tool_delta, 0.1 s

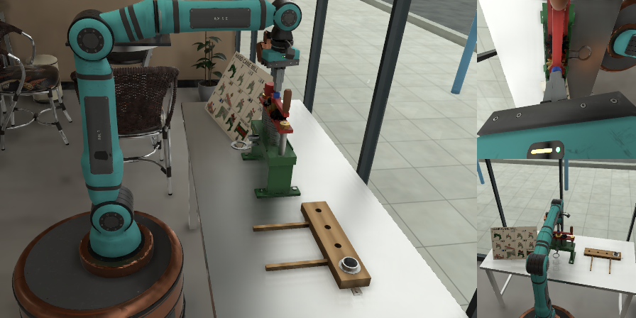R 148 481 1298, 0 100 0, -90 0 -43, 0. Base. Camera 810, 2 50 87, 100 -5 0

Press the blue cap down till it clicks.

R500500504500500500500 B500500500
